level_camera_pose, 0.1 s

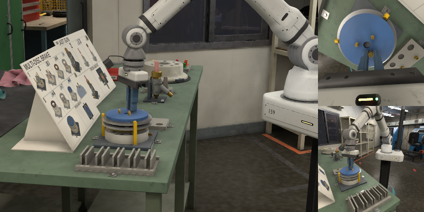R -80 437 1643, -3 100 -1, -54 -1 84, 12. Base. Camera 545, 0 25 97, 100 -2 0
R480609661497600499446499584012 B500500500

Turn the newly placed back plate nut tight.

R480609661496600499456499590027
